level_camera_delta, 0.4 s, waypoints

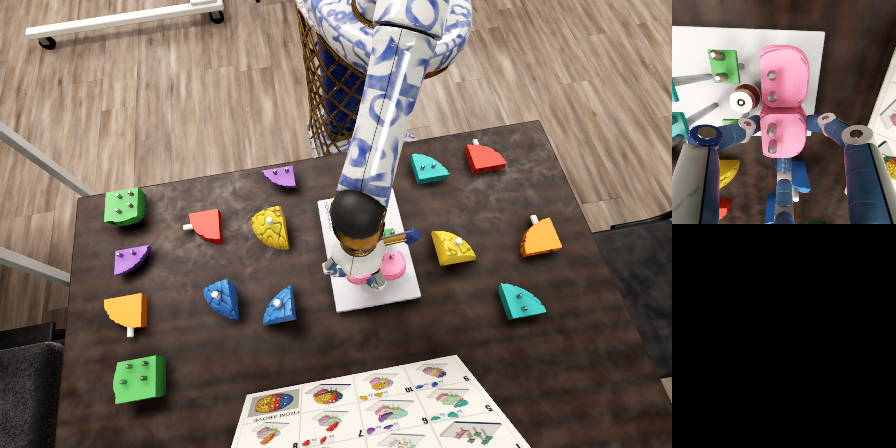R 21 717 204, 3 100 -2, -32 -1 -95, 50, tips 0 -33 146, 29 17 146, -28 16 146. Base. Camera 1566, -3 92 38, 100 3 0

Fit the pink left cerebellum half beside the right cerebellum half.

R499517500500500500485t500515495i481486492m519491493 B500500500
